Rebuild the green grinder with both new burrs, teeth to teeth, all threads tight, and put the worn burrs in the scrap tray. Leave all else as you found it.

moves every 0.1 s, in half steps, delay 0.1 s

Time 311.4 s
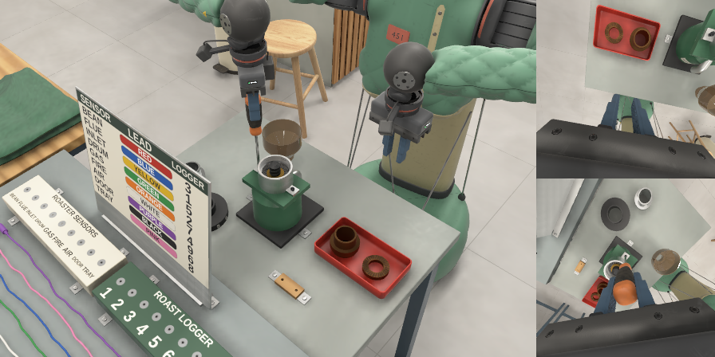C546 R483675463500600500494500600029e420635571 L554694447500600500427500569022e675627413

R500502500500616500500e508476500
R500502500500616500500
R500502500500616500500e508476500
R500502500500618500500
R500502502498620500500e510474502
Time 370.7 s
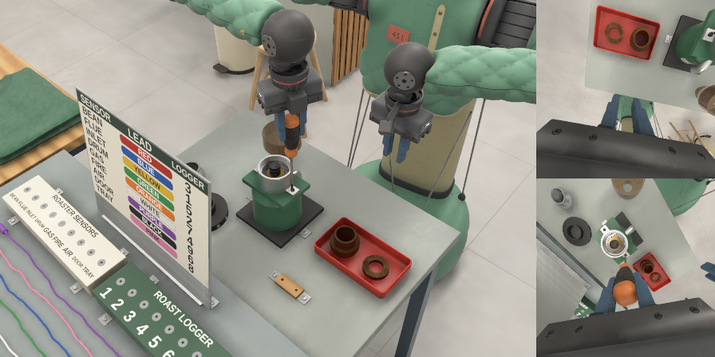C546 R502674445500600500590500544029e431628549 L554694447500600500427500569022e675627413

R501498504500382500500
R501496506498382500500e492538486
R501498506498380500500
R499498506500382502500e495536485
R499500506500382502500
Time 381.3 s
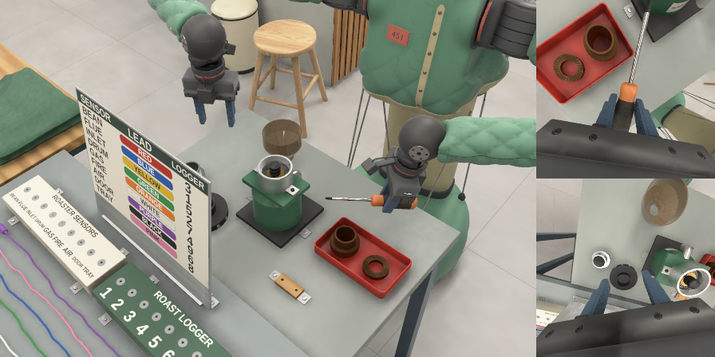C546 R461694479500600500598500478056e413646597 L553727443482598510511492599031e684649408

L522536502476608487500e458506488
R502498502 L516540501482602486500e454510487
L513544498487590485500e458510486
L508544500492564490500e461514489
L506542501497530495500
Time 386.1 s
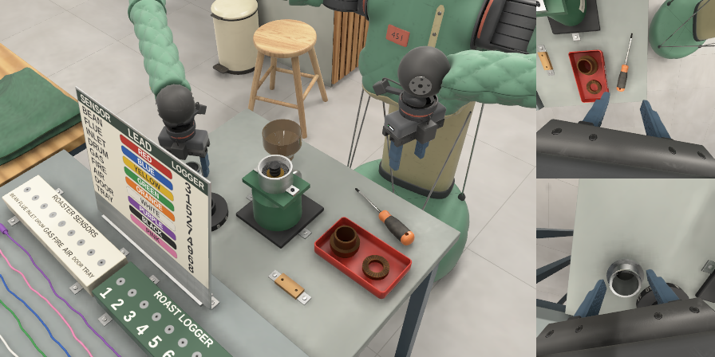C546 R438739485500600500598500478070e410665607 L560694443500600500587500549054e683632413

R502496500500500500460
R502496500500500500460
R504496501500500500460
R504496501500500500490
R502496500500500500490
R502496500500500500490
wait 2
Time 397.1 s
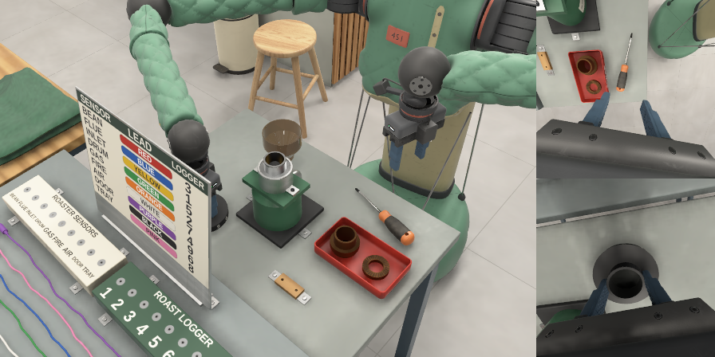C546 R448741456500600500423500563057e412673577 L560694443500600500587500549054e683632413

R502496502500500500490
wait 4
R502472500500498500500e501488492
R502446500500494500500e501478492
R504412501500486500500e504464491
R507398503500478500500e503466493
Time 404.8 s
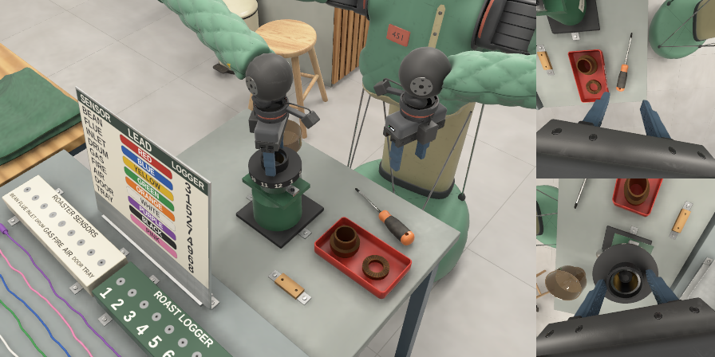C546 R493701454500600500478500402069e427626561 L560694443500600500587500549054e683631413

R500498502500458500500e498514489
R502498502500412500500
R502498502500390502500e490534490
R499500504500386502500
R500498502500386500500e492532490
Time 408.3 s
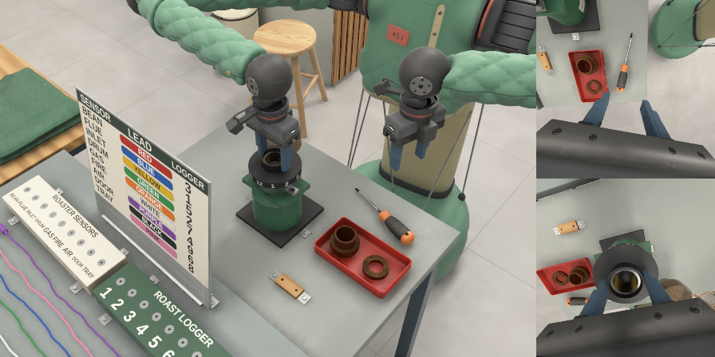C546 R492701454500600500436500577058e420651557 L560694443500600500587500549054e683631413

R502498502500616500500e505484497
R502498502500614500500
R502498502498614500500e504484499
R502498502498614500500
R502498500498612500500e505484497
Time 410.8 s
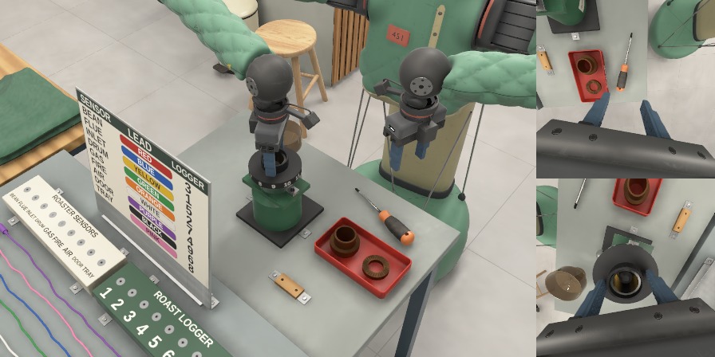C546 R493702454500600500477500403069e427626560 L560694443500600500587500549054e683631413

R500498502498498500500
R500498502498466500500
R499496504500420500500e494526489
R499498504500392502500
R502498502500386502500e492532486
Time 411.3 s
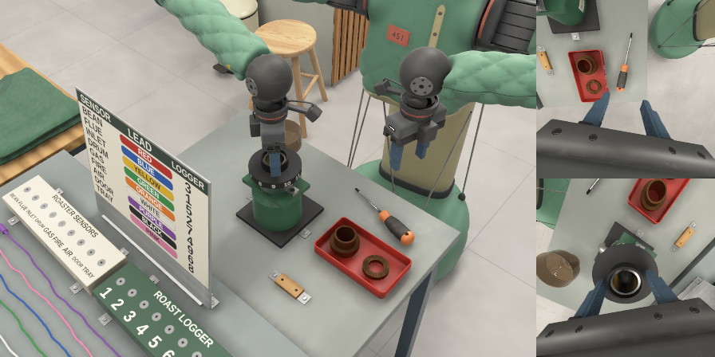C546 R492701454500600500514500401069e426628560 L560694443500600500587500549054e683631413

R502498502500384500500
R500496502500386500500e492532490
R499498504500388500500
R502498502500386500500e494530489
R500498502500386500500
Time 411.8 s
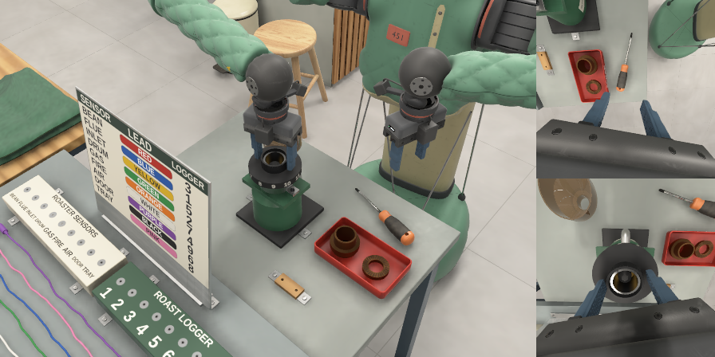C546 R493701454500600500592500460069e423635560 L560694443500600500587500549054e683631413

R500496502500386502500e494530491
R499498504500388502500
R501498504500388500500e498526487
R500498502500388500500
R500496502500388500500e498526487
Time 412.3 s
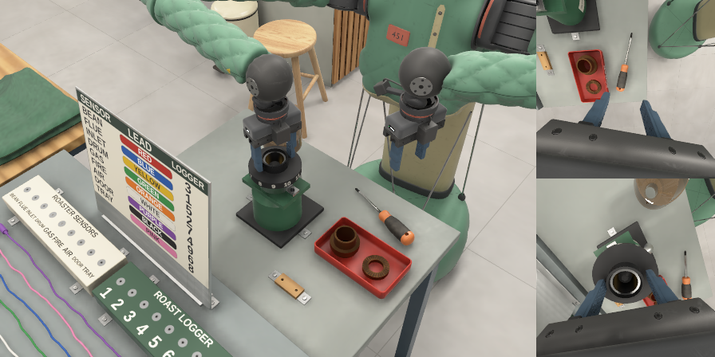C546 R493701454500600500581500558069e422642559 L560694443500600500587500549054e683631413

R500498502500388500500
R502498502500388500500e498524489
R502500502500388502500
R502496502498388502500e498524491
R500496502500386500500
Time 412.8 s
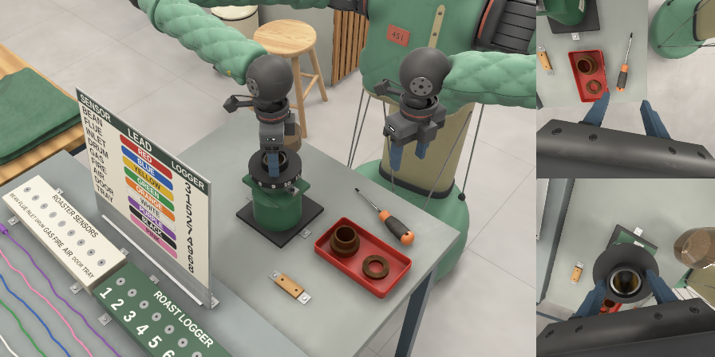C546 R493702454500600500493500600069e421647558 L560694443500600500587500549054e683631413

R499498504500388500500e497524493
R500498502500386500500
R500498502500388500500e500518492
R502498502500384500500
R502496502498388500460
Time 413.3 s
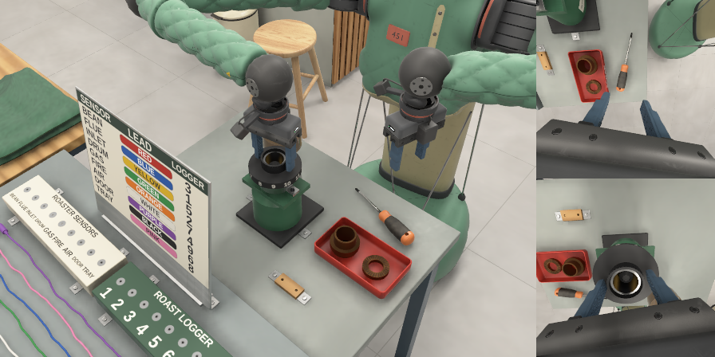C546 R492702454500600500412500547069e420652557 L560694443500600500587500549054e683631413

R502498502500414500460e500518492
R500498502500458500460
R500496502500488500460
R502496502500500500490
R502496502500530500490
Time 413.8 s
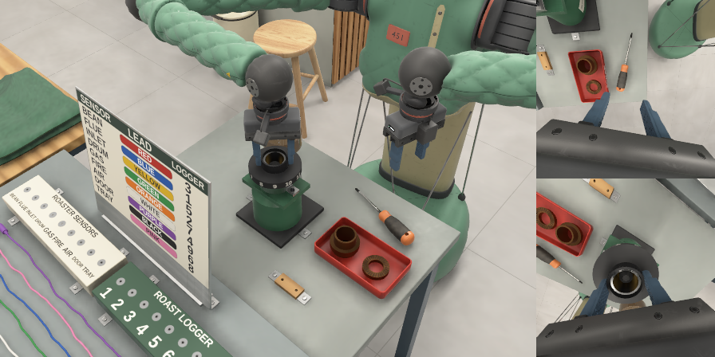C546 R493702454500600500400500499058e420654557 L560694443500600500587500549054e683631413

R502496502500572500490
R502496502500602500500e503490496
R502496502500614500500
R502496502500614500500e505486495
R502496502500612500500
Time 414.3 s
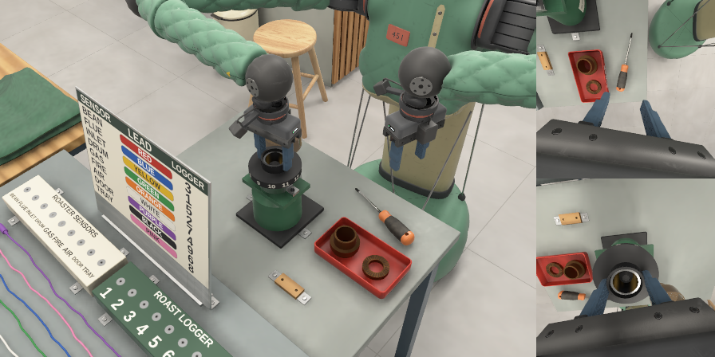C546 R492702454500600500425500567058e420652557 L560694443500600500587500549054e683631413

R502496502500616500500e505482497
R502496502500612500500
R502496502500614500500
R502496502500614500500e505486495
R502496502500614500500
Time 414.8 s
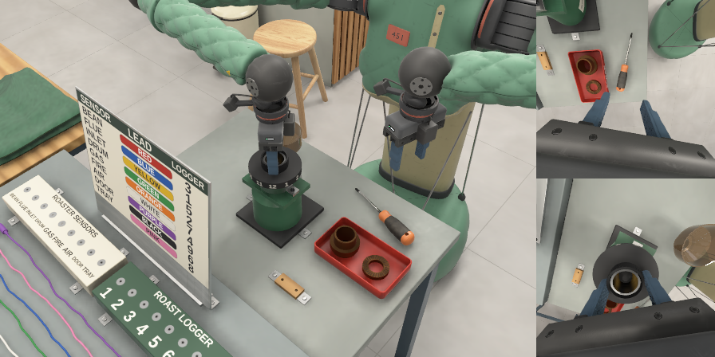C546 R492702454500600500518500598058e421648558 L560694443500600500587500549054e683631413

R502496502500614500500e507482493
R502496502500612500500
R502496500500614500500e507482493
R502496500500612500500
R502496500498612500500e507482495
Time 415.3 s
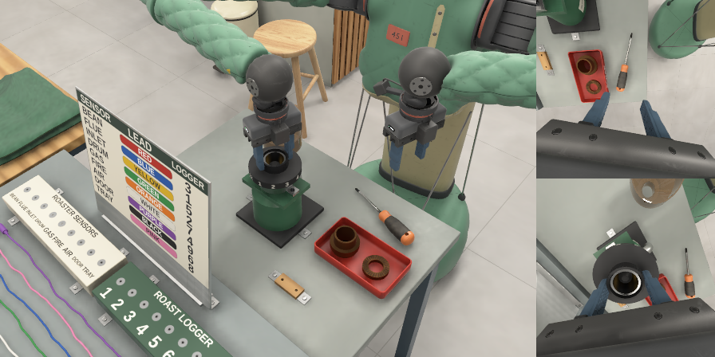C546 R492702454500600500594500535058e422642559 L560694443500600500587500549054e683631413

R502496500498612500500
R502496502500612500500e507480497
R502496502500612500500
R502496500498614500500e509480496
R502496500498614500500
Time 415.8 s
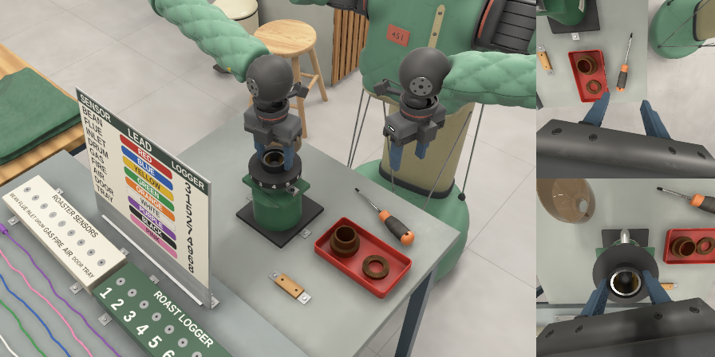C546 R493702454500600500580500439058e424635559 L560694443500600500587500549054e683631413

R502496500498614500500e509478494
R502496502498614500500
R502498502498618500500e511474496
R500496502498594500500
R502496502498548500500
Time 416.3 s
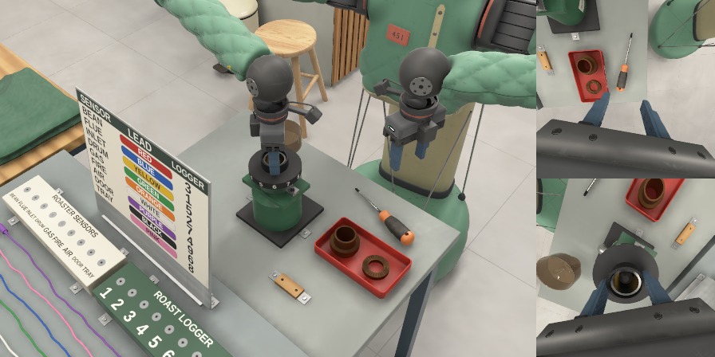C546 R493702454500600500489500401058e426628560 L560694443500600500587500549054e683631413

R500496502498514500500
hold
hold
R502496502498500500511
hold
hold
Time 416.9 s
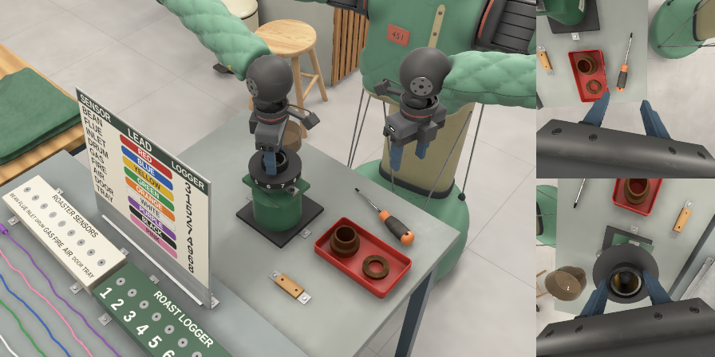C546 R493702454500600500477500403065e427627560 L560694443500600500587500549054e683631413

R500498502
R500498502500474500500
R500498502500428500500e496524487
R500498502500396500500
R499498504500384500500e492534488
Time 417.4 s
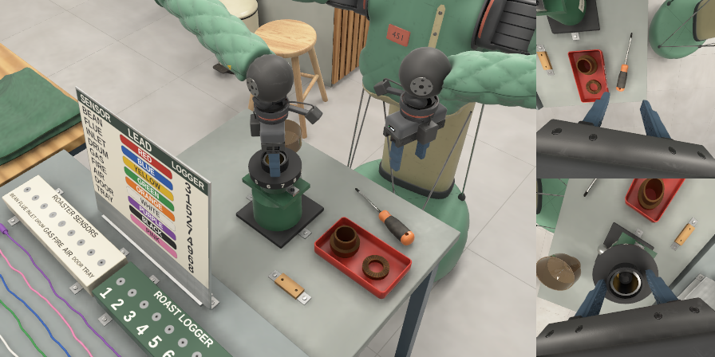C546 R493702454500600500510500401069e426628560 L560694443500600500587500549054e683631413

R499498504500386500500
R500498502500384500500e492532488
R500498502500386500500
R502496502500388500500e494530489
R501498504500388500500
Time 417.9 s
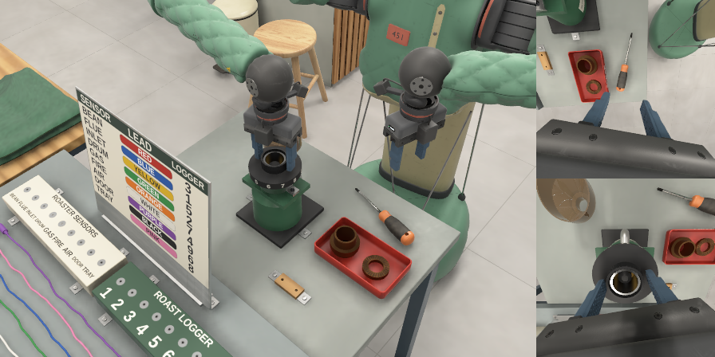C546 R493702454500600500591500458069e423636559 L560694443500600500587500549054e683631413

R500496502498388502500e496528491
R500498502498388502500
R500498502500386500500e496528489
R500498502502388500500
R500496502500388500500e498526489
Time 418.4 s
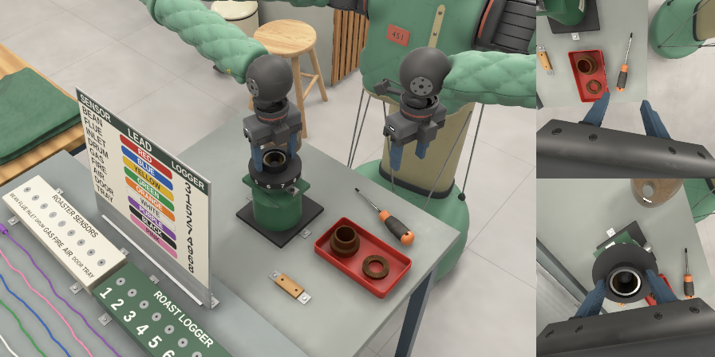C546 R493702454500600500584500554069e422642559 L560694443500600500587500549054e683631413

R499500504500386500500
R500498502500388500500e498522491
R502498502500388502500
R502496502498388502500
R502498502500388500500e498524491
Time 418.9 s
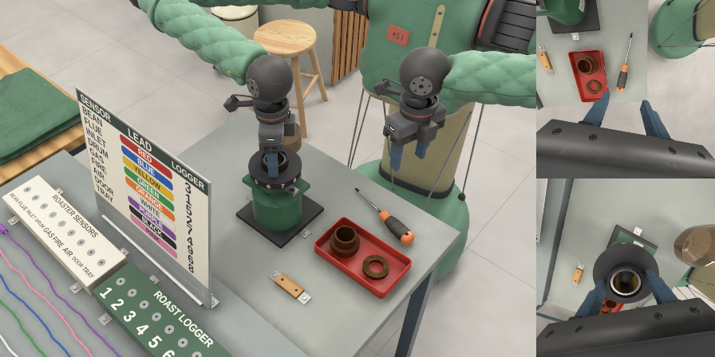C546 R493702454500600500498500600069e421647558 L560694443500600500587500549054e683631413

R500498502500386500500
R500496502500386500500
R499498504500388500500e500524490
R502498502500388500500
R502496502500388500500e500518492
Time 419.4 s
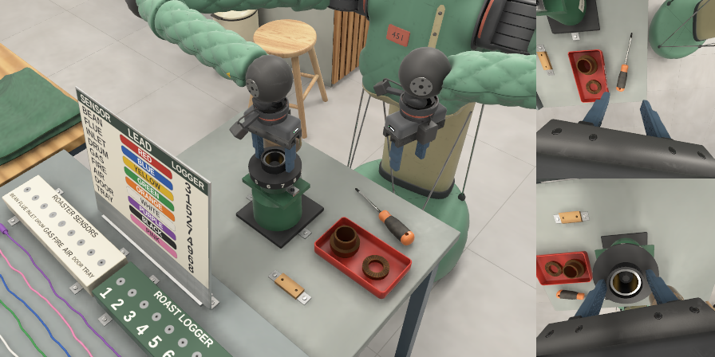C546 R492702454500600500414500550069e420653557 L560694443500600500587500549054e683631413

R500498502500406500460
R500498502498452500460
R500498502498486500460
R502498502500498500490
R501498504500520500490
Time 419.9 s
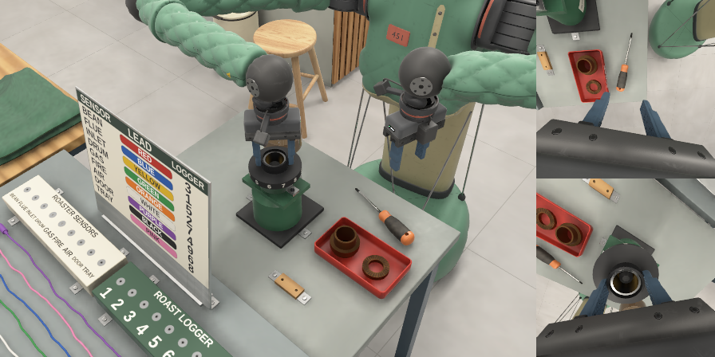C546 R493702454500600500400500500058e420655557 L560694443500600500587500549054e683631413

R502498502500564500490e500496498
R502498502500600500500
R502498502500612500500e503488496
R502498502500612500500
R502498502500612500500e505486495
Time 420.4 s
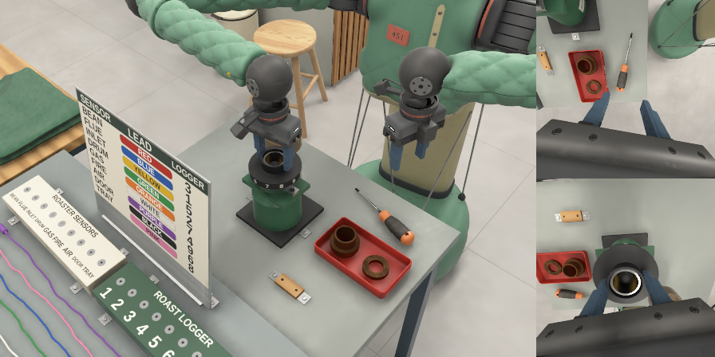C546 R492702454500600500423500564058e420652557 L560694443500600500587500549054e683631413

R502498502500614500500
R502498502500614500500e505486495
R502498502498616500500
R502498502498614500500e505486497
R502498502498614500500
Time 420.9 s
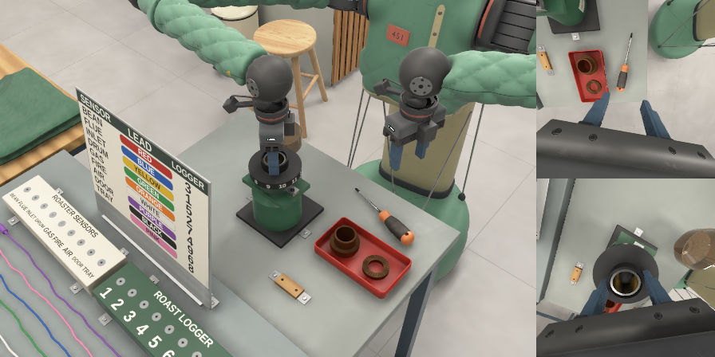C546 R492702454500600500514500599058e421648558 L560694443500600500587500549054e683631413

R502498502498614500500e505484497
R502498502498616500500
R502498500498612500500e507484493
R502498500498612500500
R502498500498614500500e507482495
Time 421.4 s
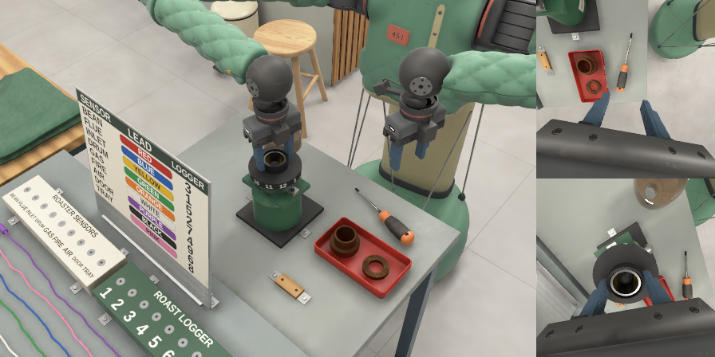C546 R492702454500600500592500540058e422642559 L560694443500600500587500549054e683631413

R502498500498614500500
R502498500498614500500e509480494
R502498500498614500500
R500498500498612500500e509480496
R500498502498614500500
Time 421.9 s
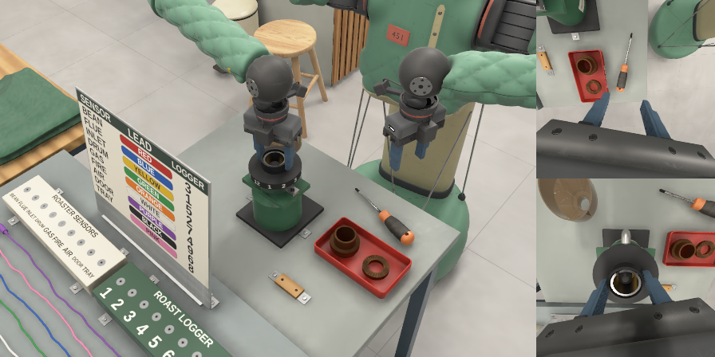C546 R493702454500600500581500442058e423636559 L560694443500600500587500549054e683631413

R500498502498614500500e509478496
R500498502500618500500
R502498502500622500500e514474490
R500498500500608500500
R500496502500564500500
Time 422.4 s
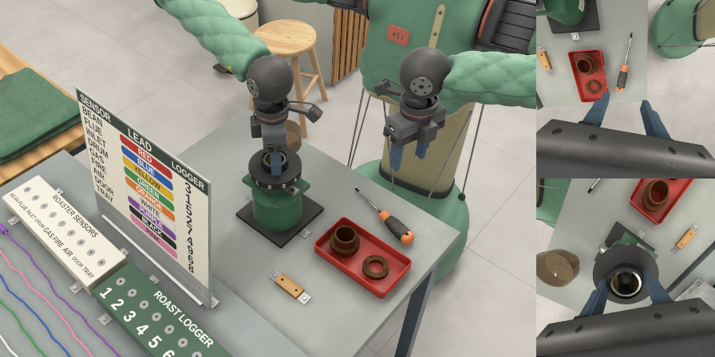C546 R493702454500600500496500400058e426629560 L560694443500600500587500549054e683631413

R500496502500528500500
hold
hold
R500496502500506500520
hold
hold
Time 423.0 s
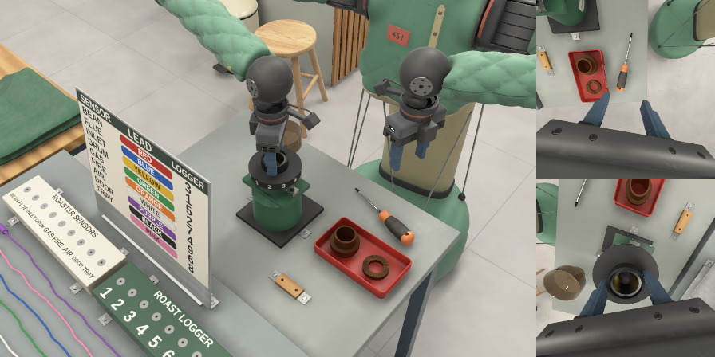C546 R493702454500600500480500402058e426628560 L560694443500600500587500549054e683631413

hold
hold
hold
R499476504
R500454508498494500500
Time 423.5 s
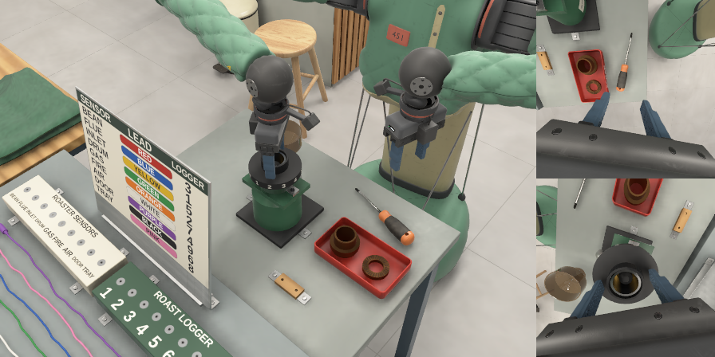C546 R493702454500600500477500403078e426627560 L560694443500600500587500549054e683631413

R503446527498474500500e499488518
R504456552500452500532
R505476580500434502500
R503498602500424500500
R505510611500420500500e468536571
